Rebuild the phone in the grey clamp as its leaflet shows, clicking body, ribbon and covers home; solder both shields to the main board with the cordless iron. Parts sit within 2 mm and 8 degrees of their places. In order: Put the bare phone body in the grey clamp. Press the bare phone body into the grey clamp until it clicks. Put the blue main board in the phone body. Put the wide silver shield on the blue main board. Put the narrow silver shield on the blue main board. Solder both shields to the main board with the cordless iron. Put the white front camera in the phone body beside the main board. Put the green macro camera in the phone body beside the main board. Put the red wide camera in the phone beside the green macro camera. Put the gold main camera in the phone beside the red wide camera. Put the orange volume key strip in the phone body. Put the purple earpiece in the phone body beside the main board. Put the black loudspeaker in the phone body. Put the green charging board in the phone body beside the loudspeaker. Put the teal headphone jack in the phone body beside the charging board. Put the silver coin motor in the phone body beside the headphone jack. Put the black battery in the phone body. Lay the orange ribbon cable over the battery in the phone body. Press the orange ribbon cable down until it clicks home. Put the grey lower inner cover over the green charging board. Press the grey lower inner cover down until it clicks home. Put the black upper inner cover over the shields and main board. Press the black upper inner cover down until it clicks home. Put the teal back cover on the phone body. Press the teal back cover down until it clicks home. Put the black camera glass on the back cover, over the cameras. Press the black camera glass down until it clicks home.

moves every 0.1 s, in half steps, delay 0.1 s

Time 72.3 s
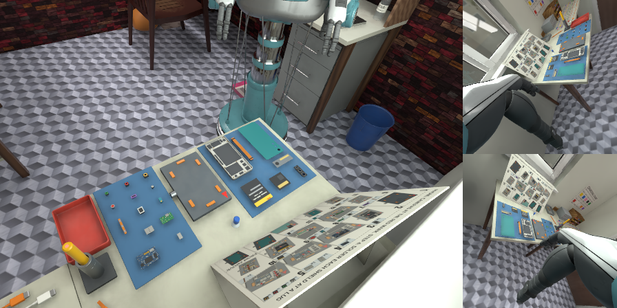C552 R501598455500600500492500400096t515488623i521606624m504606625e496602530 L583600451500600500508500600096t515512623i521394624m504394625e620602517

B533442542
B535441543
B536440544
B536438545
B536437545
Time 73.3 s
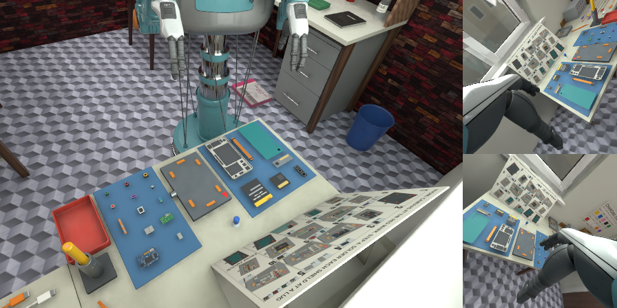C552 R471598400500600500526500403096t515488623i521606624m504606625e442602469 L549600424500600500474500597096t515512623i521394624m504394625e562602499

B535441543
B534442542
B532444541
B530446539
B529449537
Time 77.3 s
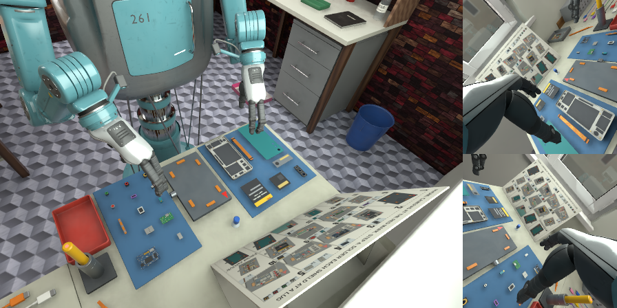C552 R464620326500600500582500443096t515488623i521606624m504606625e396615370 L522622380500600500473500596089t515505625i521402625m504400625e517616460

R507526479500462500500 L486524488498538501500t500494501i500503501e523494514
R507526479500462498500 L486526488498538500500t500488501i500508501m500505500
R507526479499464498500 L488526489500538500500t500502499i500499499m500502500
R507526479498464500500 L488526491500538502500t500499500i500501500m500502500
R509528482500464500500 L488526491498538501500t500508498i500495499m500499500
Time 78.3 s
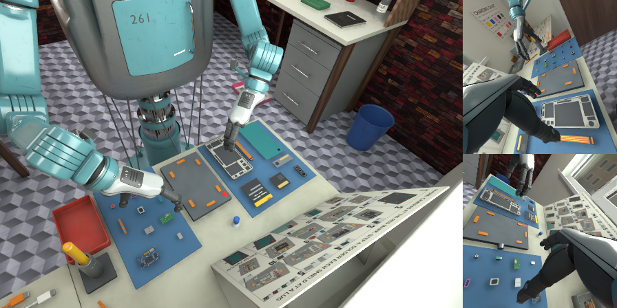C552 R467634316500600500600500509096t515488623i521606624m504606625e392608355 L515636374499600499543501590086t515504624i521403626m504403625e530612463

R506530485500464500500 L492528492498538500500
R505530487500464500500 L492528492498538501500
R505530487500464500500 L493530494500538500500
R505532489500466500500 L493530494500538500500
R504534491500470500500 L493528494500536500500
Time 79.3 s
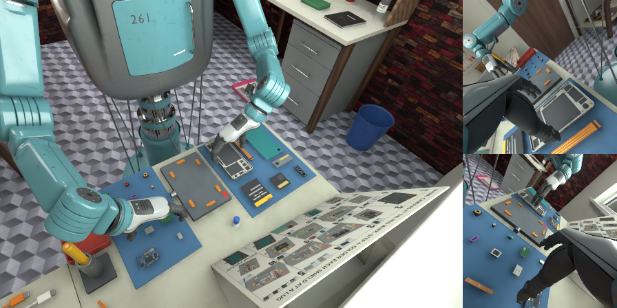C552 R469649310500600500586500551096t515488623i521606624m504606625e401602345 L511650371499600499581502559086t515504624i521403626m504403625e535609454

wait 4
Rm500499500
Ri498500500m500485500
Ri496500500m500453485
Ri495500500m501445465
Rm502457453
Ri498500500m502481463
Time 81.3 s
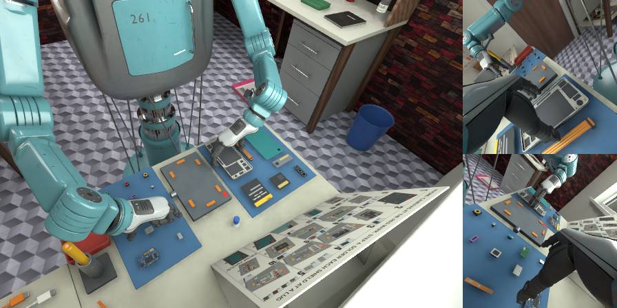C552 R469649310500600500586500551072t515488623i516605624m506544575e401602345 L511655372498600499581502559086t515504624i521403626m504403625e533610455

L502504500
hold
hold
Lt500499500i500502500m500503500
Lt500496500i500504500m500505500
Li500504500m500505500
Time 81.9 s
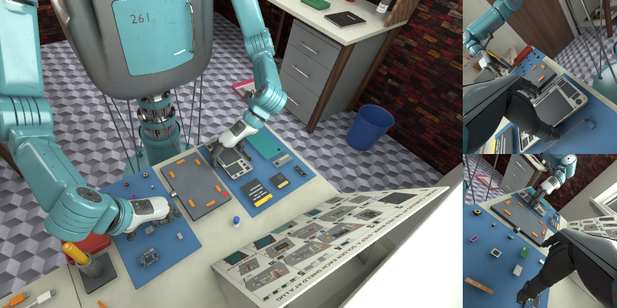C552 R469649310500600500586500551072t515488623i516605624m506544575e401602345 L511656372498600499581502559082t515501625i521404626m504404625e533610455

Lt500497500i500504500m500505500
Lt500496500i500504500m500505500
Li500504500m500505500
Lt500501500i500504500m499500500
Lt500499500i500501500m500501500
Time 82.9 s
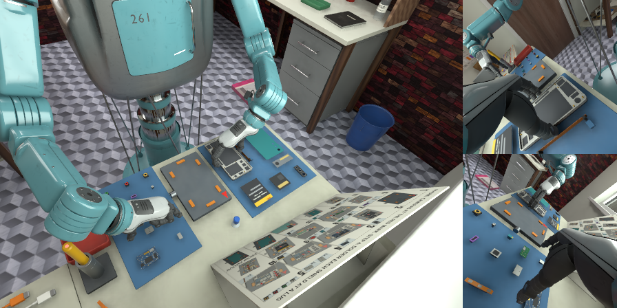C552 R469649310500600500586500551072t515488623i516605624m506544575e401602345 L511656373498600499581502559072t515497625i521410626m504410625e533610455

L500484500
L500482500
L500480500
L500482500
hold
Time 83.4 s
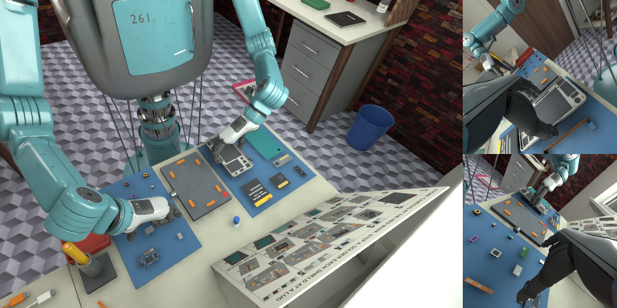C552 R469649310500600500586500551072t515488623i516605624m506544575e401602345 L511652373498600499581502559072t515497624i521411625m504410625e534609455

hold
hold
Rt500505501i499495501 L490494489
Rt500511501i499489501 L478490478
Rt500512501i500489501 L464492462500500498500
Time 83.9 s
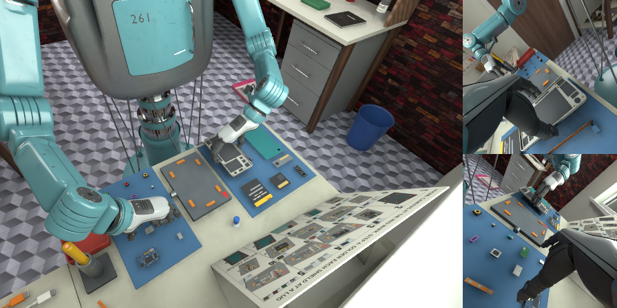C552 R469649310500600500586500551067t515490624i515602625m506544575e401602345 L510650371498600499581502559072t515497624i521411625m504410625e534609454

Rt500511499i500488496 L453498449499500498500
Rt500511494i500487489 L443500439
Rt500512487i501486483 L437500435e477492435
Rt500512484i501489486 L441498436499500498500e480488438
Rt500509488i501490493 L450500445e476490447
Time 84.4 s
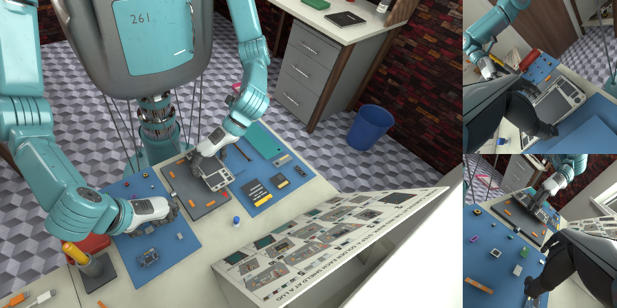C552 R469649310500600500586500551036t516511616i516579612m506544575e401602345 L496650356500600498581501559072t515497624i521411625m504410625e528609440

Rt501511493i501490498 L460510460
Rt501510497i501489500 L472518473
Rt502511499i501495500 L487520487
Rt501505500i500499500 L497518495
Rt500500499i501496498m500500498
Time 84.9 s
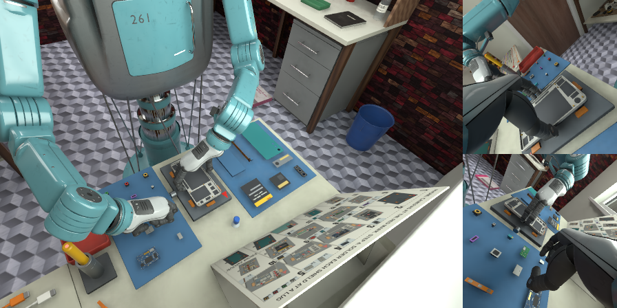C552 R469649310500600500586500551014t517526607i517567608m506544575e401602345 L488654348500600498581501559072t515497624i521411625m504410625e522607430

Rt499494500i500498500m500500499 L500504500
Rt500499500 L500500500
Rt501503500m500500501
Rt501504500
Rt500503499i500498499
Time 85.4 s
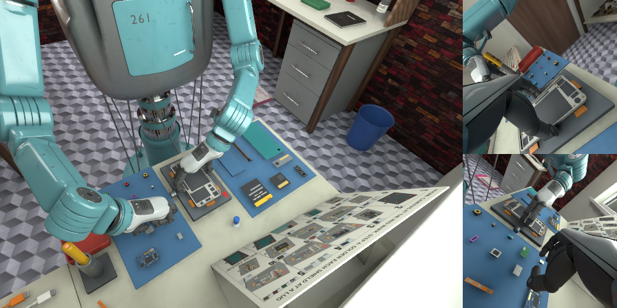C552 R469649310500600500586500551013t517526606i517565608m506543574e401602345 L488655348500600498581501559072t515497624i521411625m504410625e521607431

Rt500506498i501492497m500500498
Rt500502500i500499500m500500501
Rt500503499i500498499m500500499
Rt500499501i499504501m500500501
hold
L498502500
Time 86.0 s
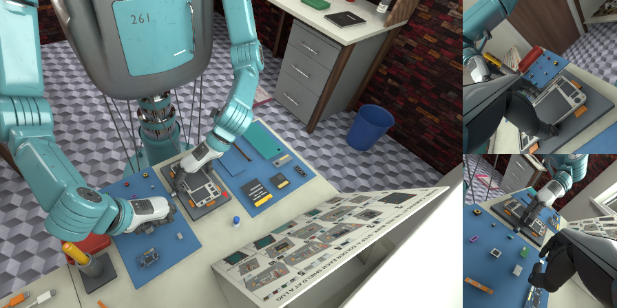C552 R469649310500600500586500551007t518531605i518562607m506543574e401602345 L488655348500600498581501559072t515497624i521411625m504410625e521607431

hold
L498502500
hold
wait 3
L500500500t500495500i500503500m500502499
Lt500499500i500500501m500501500
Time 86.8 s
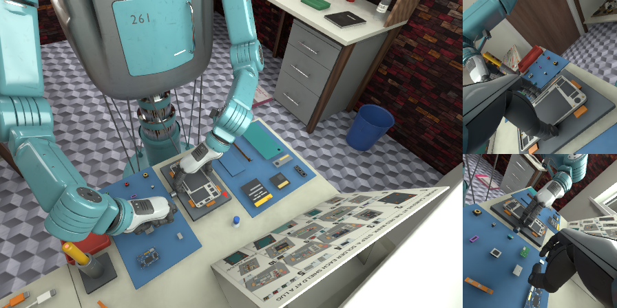C552 R469649310500600500586500551009t518530606i518564607m506543574e401602345 L488655348500600498581501559072t515497624i521411625m504410625e521607431

Lt500501500i500499500m500499500
Lt500501500i500498500m500498500
Lt500502500i500498499m500497500
Lt500503500i500497500m500497500
hold
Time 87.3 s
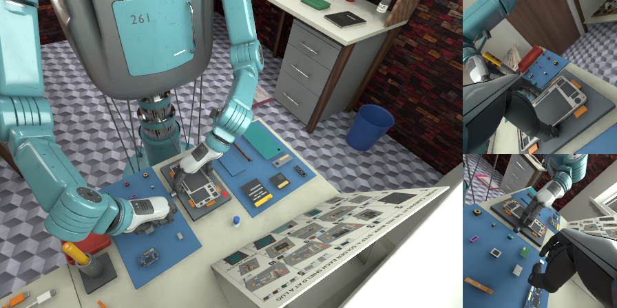C552 R469649310500600500586500551009t518530606i518564607m506543574e401602345 L488655348500600498581501559076t515499624i521408625m504408625e521607431

Lt500501500i500498500
L502490500500498500500m500499500
L504474499
R504502507500506500500 L525468498500498500500
R509504521500520500500 L561474494500496500500
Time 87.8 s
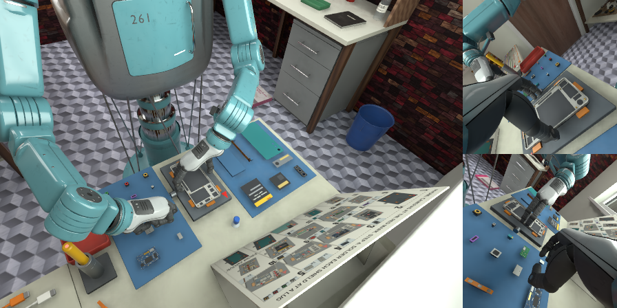C552 R469649311500600500586500551009t518530606i518564607m506543574e401602345 L489652348500600498580501559081t515501624i521406625m504406625e522607431

R513506530500534500500 L590486493502494500500
R514506534500538500500e482532549 L603496492502494500500
R512504534500538500500e485530552 L607500491502494500500
R512506534500538500500 L605502490502494500500
R514506534500540500500 L595504492500494500500
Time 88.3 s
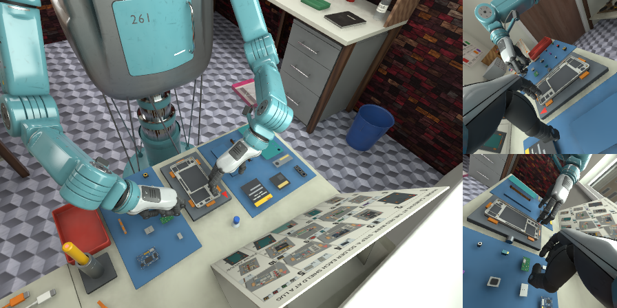C552 R473650319500600500598500522009t518530606i518564607m506543574e397609355 L514649346500600499577501564081t515501624i521406625m504406625e531602430

R514506534500540500500 L578502494500496500500
R514506534500538498500 L561502496500496498500
R514506534500538498500 L542500496
R514506536500538500500 L523500497
R514506536500538502500e504514552 L511500498
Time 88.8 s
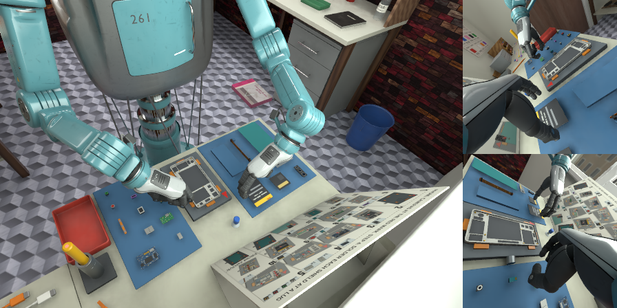C552 R477652328501600501599500485009t518530606i518564607m506543574e396615369 L531650344500600499575501566081t515501624i521406625m504406625e537597427

R514504534498538501500e495508536
R514504534498538500500e490504524
R514506534500538500500e492504523 L498500500
R514506534500538500500e499504522
R514506536500540500500e503504521
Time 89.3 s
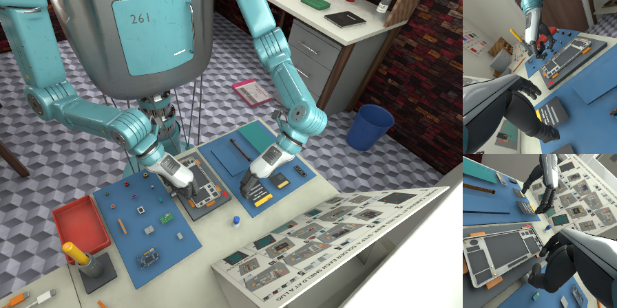C552 R481653337500600500588500452009t518530606i518564607m506543574e395617379 L532650344500600499575500566081t515501624i521406625m504406625e538596427

R514506534500540500500e508504518
R516506535500538498500e513504515
R516506537500538500500e517502514
R512506534500532500500e518502511
R511504530500520500500e515500508
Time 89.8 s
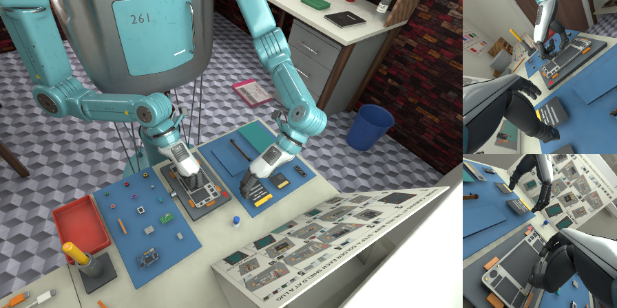C552 R485654347500600500565500424009t518530606i518564607m506543574e398618384 L532650344500600499575500566081t515501624i521406625m504406625e538597427

R509504521500510500500e509500504
hold
hold
hold
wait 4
R500508500
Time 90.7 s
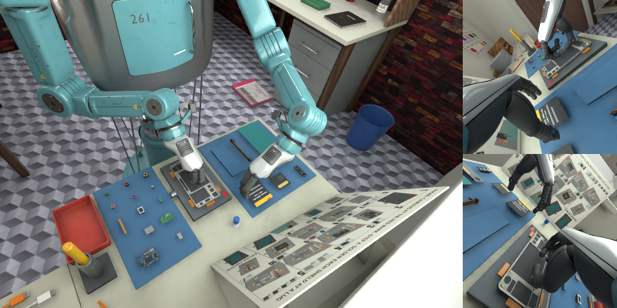C552 R486655350500600500560499420009t518530606i518564607m506543574e400618385 L532650344500600499575500566081t515501624i521406625m504406625e538596427

R500516500e495500488
R500518502e493498480
R500516500e495498480
R500514500e496498485
R500510500e496498485
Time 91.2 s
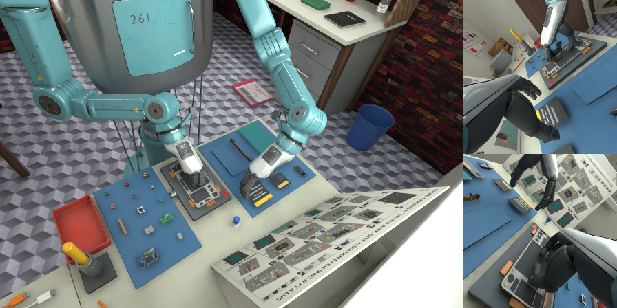C552 R486658350500600499560499420009t518530606i518564607m506543574e399618382 L532650344500600499575500566081t515501624i521406625m504406625e538597427

R500510500e496496483
R500512500i500501501e497496485
Re498498491
R498510500
hold
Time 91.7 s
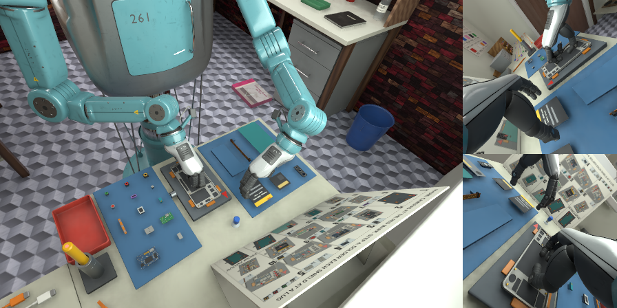C552 R486660350501600499560499420009t517530606i518564607m506543574e398617378 L531650344500600499575500566081t515501624i521406625m504406625e538596427

Rt500499501i499501502
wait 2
R498494500i499502502
R496480493t500497502i499505502
R490472467t499491501i499511501
R480476440t499492500i499508499
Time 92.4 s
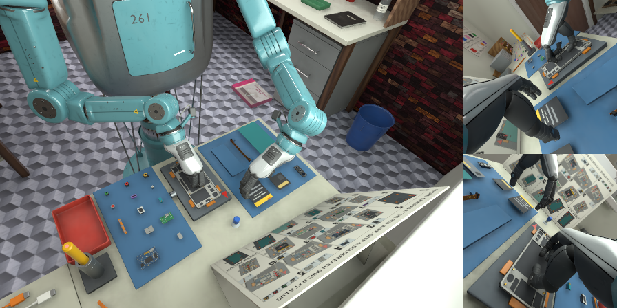C552 R486658350500600500560500420011t517528607i517566609m506543574e398617377 L532650344500600499575500566081t515501624i521406625m504406625e538597427

R470484421t499495499
R466490410i500500499
R465494405502502500500
R467496406
R467496406e480476448
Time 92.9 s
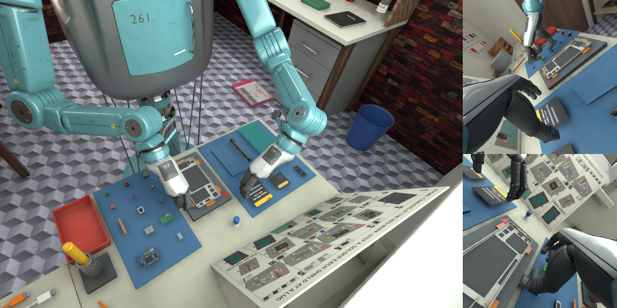C552 R478654329500600500559500420022t516521606i516573608m506543574e393614366 L532650344500600499575500566081t515501624i521406625m504406625e538596427

R465496405
R466498410
R470500419
R476500430
R479502443
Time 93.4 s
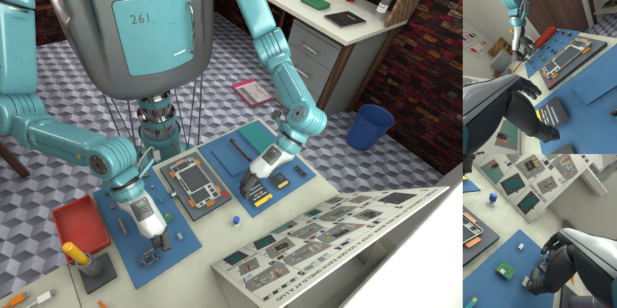C552 R470653305500600501559501419022t516521606i516573608m506543574e389607354 L532650344500600499575500566081t515501624i521406625m504406625e538597427

R485502459
R490500473
R495500486
hold
hold
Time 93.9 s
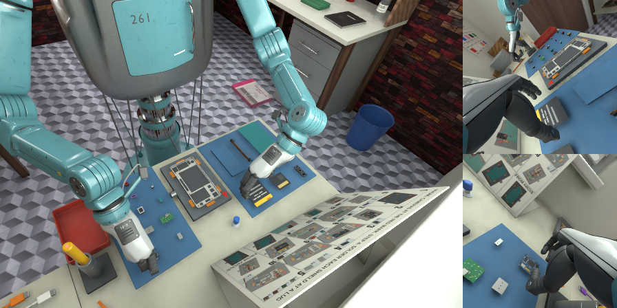C552 R466653295500600501559500419022t516521606i516573608m506543574e388605350 L532650344500600499575500566081t515501624i521406625m504406625e538597427

hold
R500502502
hold
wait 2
R502512500
R501524502
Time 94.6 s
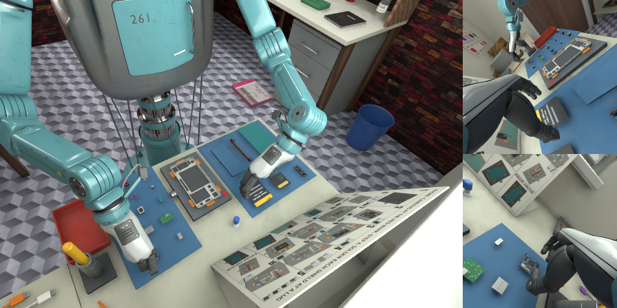C552 R466653295500600500559500419022t516521606i516573608m506543574e388605350 L532650344500600499575500566081t515501624i521406625m504406625e538597427

R501530502
R500528500
R500522500
R500514500
R500506500
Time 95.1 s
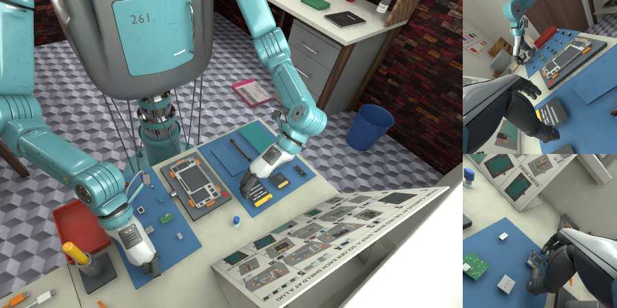C552 R466660295500600501559501419022t516521606i516573608m506543574e389606352 L532650344500600499575500566081t515501624i521406625m504406625e538597427

hold
hold
R500500500t500503500i500497500
Rt501505500i501495500
Ri501495500
Ri501495500
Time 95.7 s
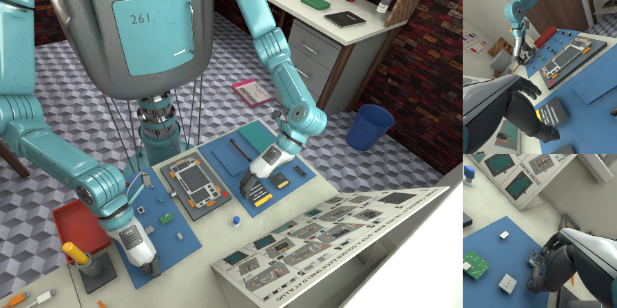C552 R466661295500600500559500419017t517524606i517570608m506543574e389606352 L532650344500600499575500566081t515501624i521406625m504406625e538597427

Rt500498500i500499500
Rt500500499i500498499m500500498
Rm500500497
Rt500502499i500497499m500500497
Rm500500497
R500496500m500500497
R500490500
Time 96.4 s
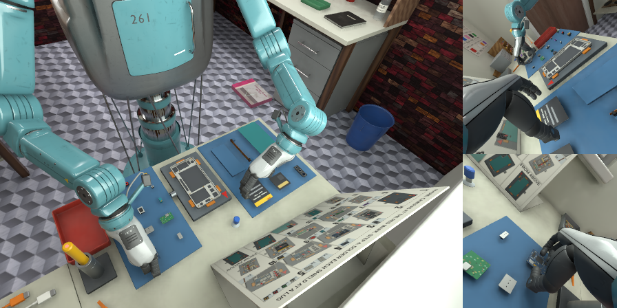C552 R466661295500600500559500419017t517524607i517568608m506543570e389606352 L532650344500600499575500566081t515501624i521406625m504406625e538597427

R500484500
R500480500
R500482500
R500484500
hold
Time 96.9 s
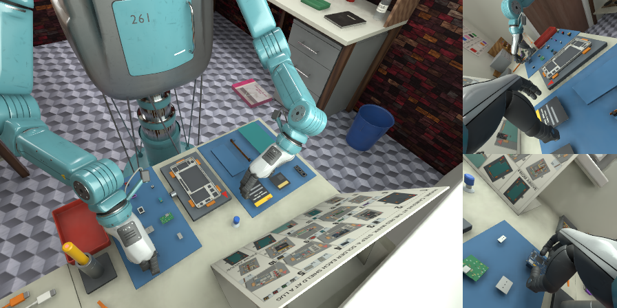C552 R466657295500600500559500419017t517524607i517568608m506543569e389606351 L532650344500600499575500566081t515501624i521406625m504406625e538597427

hold
R500500500
hold
R500498500
R505490505
R511484515
R523486534
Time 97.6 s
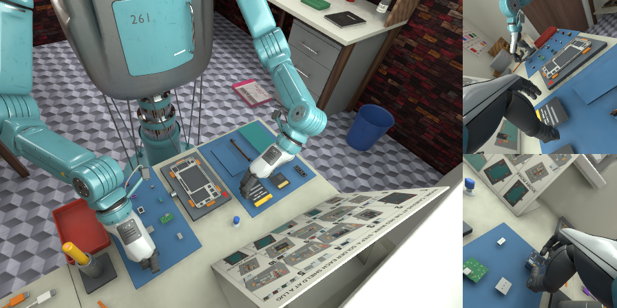C552 R467654296500600500559500419017t517524606i517568608m506543569e389605351 L532650344500600499575500566081t515501624i521406625m504406625e538597427

R532496553
R542500566
R548500573
R551500578500498500500
R551500578e532516528
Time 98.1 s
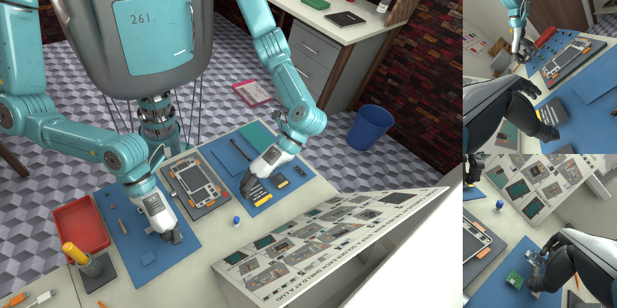C552 R477653312500600500559500419017t517524606i517568608m506543569e393609357 L532650344500600499575500566081t515501624i521406625m504406625e538597427

R550500576
R547500571
R542500566
R536502556500498500500
R528510544
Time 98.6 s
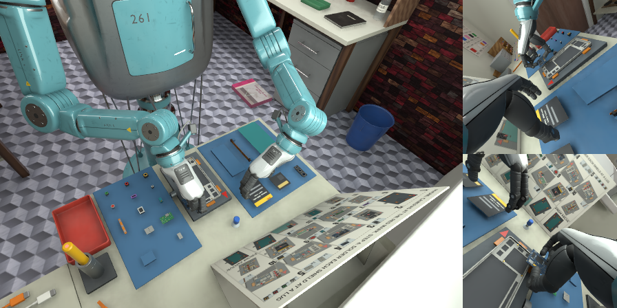C552 R489653331500600500560500420017t517524606i517568608m506543569e403614365 L532650344500600499575500566081t515501624i521406625m504406625e538596427

R520518529e512500503
R511518515e503496488
R503516505e497496485
R500510502
hold
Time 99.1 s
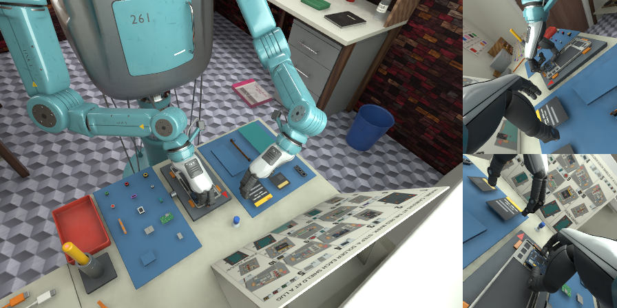C552 R493657336500600500560500420017t517524606i517568608m506543569e405614366 L531650344500600499575500566081t515501624i521406625m504406625e538597427

hold
hold
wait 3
R500504500495500505500
R500506502491500510500
hold
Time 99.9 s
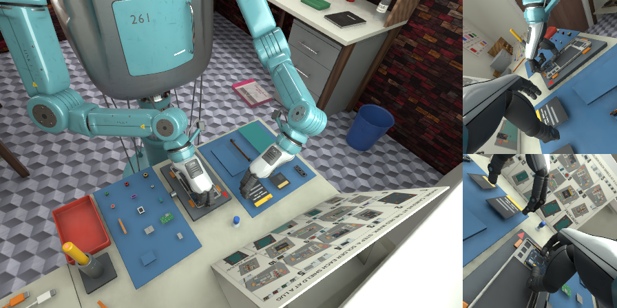C552 R493658336498600498560500420017t517524606i517568608m506543569e406614366 L532650344500600499575500566081t515501624i521406625m504406625e538597427

hold
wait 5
Rt499500500i500498499
Rt500499500i500499500
Ri500501500
Rt500498500i500502500
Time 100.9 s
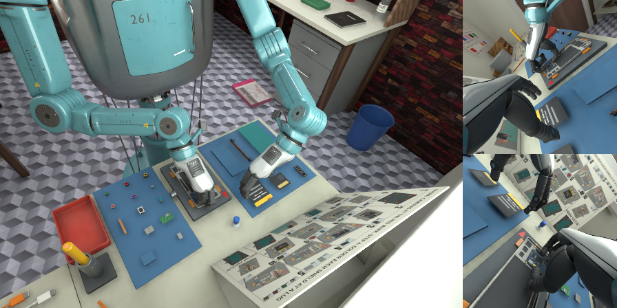C552 R493658336496600496560500420017t517524607i517568608m506543569e407614366 L532650344500600499575500566081t515501624i521406625m504406625e538597427

Rt500498500i500503500
Rt500499500
Ri499503500
hold
R499494498t500505500i500495500m500500506
R493480494i501495500
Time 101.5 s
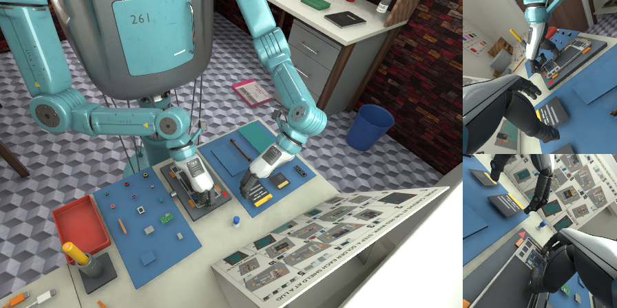C552 R493658336496600496560500420021t517522607i517571608m506543569e407614366 L532650344500600499575500566081t515501624i521406625m504406625e538597427

R478474480t500505500i501495500
R458480463502502499500i500497500
R438490448503502497500t500502500
R428494439503502497500t500502500i500498500
R427496437503502497500t500499500e429478469
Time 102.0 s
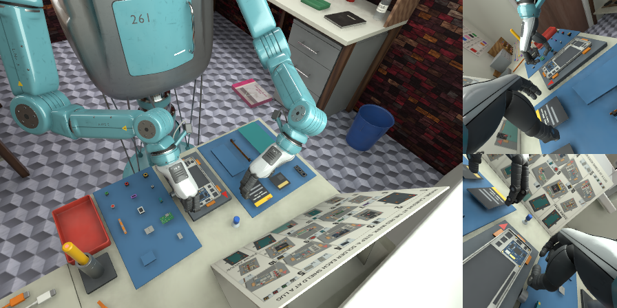C552 R482653327497600498560500420011t517528607i517565608m506543574e399613362 L532650344500600499575500566081t515501624i521406625m504406625e538597427

R430496440t500500499i500497499m500500498
R439498446502500499500t500501500i500499500m499500500
R449502455502502499500t500502499i500498499m500500499
R461502466500502498500t501502500i500501500m500500501
R473502477
